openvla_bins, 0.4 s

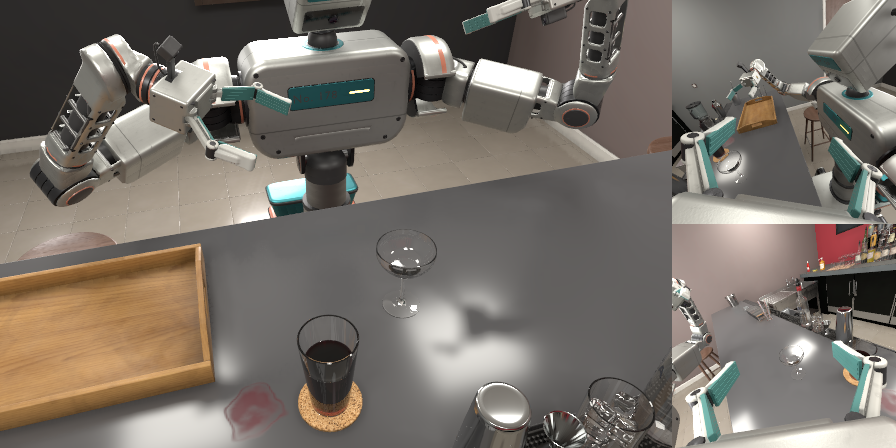R -95 -138 763, 93 38 2, -26 67 -70, 144. L 262 -379 937, -94 34 7, -2 -25 97, 144. Camera 694, -1 -79 -61

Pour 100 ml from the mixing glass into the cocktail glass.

145 214 111 130 142 149 255 128 128 128 128 128 128 255
